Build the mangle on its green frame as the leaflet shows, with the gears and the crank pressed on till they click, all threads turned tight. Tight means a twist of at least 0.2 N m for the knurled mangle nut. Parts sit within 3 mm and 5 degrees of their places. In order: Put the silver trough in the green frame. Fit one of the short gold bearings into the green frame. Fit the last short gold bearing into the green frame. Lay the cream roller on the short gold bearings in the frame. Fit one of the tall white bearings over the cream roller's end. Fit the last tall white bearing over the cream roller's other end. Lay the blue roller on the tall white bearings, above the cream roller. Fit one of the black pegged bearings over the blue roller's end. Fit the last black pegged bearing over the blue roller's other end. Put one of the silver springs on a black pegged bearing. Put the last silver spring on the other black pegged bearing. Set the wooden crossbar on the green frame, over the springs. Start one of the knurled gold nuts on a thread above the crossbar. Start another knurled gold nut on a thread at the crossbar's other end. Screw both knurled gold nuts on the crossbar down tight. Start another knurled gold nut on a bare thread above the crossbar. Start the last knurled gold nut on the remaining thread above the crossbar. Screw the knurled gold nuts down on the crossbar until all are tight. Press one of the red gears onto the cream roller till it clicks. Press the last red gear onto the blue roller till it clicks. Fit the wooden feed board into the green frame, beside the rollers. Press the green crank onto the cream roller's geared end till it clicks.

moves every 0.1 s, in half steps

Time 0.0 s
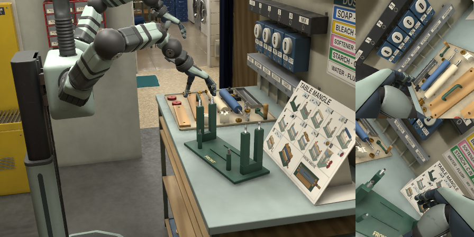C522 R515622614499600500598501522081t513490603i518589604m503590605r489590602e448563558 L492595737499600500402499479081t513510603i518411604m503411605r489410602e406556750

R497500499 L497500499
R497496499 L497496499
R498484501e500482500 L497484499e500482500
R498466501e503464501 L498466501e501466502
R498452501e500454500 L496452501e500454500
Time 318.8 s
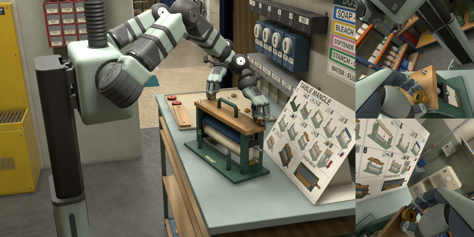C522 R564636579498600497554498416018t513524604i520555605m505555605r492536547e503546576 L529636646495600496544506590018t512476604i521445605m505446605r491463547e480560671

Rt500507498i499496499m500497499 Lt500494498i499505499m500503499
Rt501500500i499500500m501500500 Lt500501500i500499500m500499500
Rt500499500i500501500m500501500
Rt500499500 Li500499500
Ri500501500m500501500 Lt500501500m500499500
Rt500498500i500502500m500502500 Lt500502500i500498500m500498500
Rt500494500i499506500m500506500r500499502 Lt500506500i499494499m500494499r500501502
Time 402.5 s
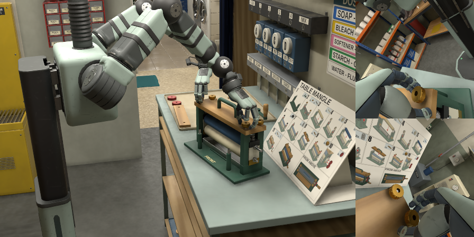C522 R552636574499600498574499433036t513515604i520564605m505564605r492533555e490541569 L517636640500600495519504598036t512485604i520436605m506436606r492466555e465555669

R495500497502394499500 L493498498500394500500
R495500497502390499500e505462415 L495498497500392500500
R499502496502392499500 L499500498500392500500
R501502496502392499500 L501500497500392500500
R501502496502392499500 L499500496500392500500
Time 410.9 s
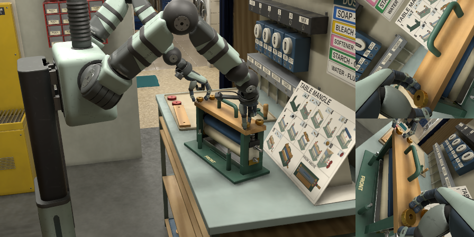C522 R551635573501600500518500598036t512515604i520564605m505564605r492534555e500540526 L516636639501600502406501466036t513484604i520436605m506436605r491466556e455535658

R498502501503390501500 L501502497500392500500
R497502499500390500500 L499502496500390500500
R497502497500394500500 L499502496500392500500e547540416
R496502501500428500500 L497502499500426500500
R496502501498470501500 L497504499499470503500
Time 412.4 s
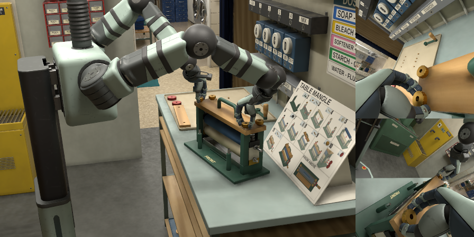C522 R551635572499600501439499579023t513521604i520557606m505557606r492534555e512557530 L516636639499600503462502408024t513480604i520443605m506442605r491466556e466542635

Rt500504500i500495500m500495500 Lt500497500i500505500m500504500
Rt500504500i500499500m500500499 Lt500499500i500505500m500505500
Rt500506499i500496499m500496499 Lt500495499i499502499m499502499r500500499
Rt501514496i499493498m500493497r500500498 Lt501487497i499506498m499505498r500500498
R498502501500504500500t502521492i498489496m500489495 L497502499500504500500t502479493i498509496m499508496r500500497
R498502501500538500500t502520493r500500498 L496502501500536500500
R498500501500580500500t502521493i498488497m499488496r500500498 L496500501500578500500t502480494i498511497m500510497r500500498
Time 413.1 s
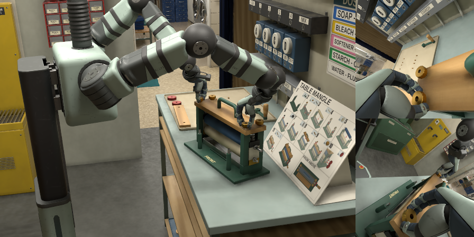C522 R551636572499600501448499585018t513524604i520554605m506555605r492534553e511555529 L517636639499600503452502412018t513477604i520447605m505444605r491466553e465541637

R496500501500604500500t501520493r500500498 L496500501500602500500i499509498m500510497r500500498
R498500501500608500500r500500498 L497500503499606498500t499481494r500500498
R500500500500606500500e453444485 L497500505501606497500i499510497r500500498
R500502500497606499500i499489496m500488495r500500498 L497502505502604499500e448494596
R500502500497606499500 L498502507502604499500r500499498e454494567
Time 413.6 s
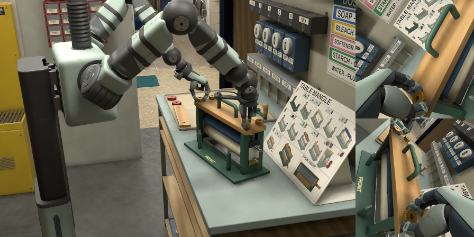C522 R551636573500600500541500591018t512524604i520554606m505555606r492534551e499539526 L516636639501600502401501488018t515476604i520447605m504445605r491466550e453535660

R499502498500606500500 L500502506500606500500e466510567
R499502498500608500500r500501498 L500502508499608498500
R499502498498610501500 L500502508499608498500t497481493r500499498
R499502498498610501500 L500502508501610497500
R499504498498610501500 L502504506502610499500
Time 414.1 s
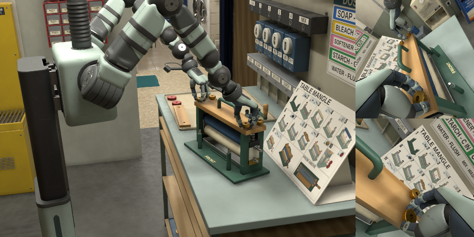C522 R551635573500600500599500515018t513524604i521554605m505555606r492535548e491531546 L516636639502600499436503576017t516476604i520447605m505445605r491465548e450542674

R499504498498610501500t502520493r500501499 L504504505502608499500t495482494r500499499
R499504498498610501500 L504504505500608500500
R499504498499610498500 L503504503500610500500
R499504498499610498500 L505504503502608499500
R497504499500578500500 L504504501502578499500
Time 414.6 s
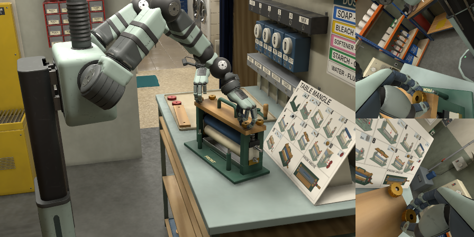C522 R552636573500600499565499424018t513523604i521553605m505555605r492536547e490541569 L516636639500600496529504596017t514475604i520446605m505444605r491464547e464554669

R497504499501534502500 L504504501502534499500t496483494m500511496
hold
hold
Rt502519494i498491497m500490496 L502504499500500500500t496485495i498509497m500510496
Rt501509498i499496499m500495499 Lt498493498i499504499m500505498
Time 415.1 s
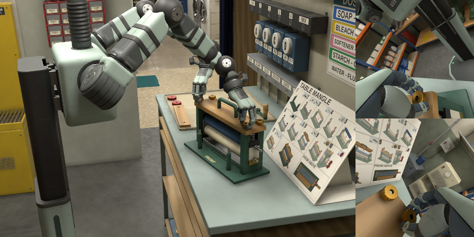C522 R552636573500600499553499415018t513523604i521553605m505555605r492536547e491544571 L516636640500600496543504590018t514475604i520446605m505444605r491464547e467556667

Rt500499500i500501500m499500500 Lt501500500i500499500m500500501
Rm499500500 Lt500501500m500499500
Rm500501500
R497502499t500499500i500501500 Lt499501500i500499500m500499500
Rt500498500i500502500m500502500 Lt499502500i500499500m500498500
Rt500495500i500507500m500506500r500499501 L500502500t499506500i500494500m500495500r500501501
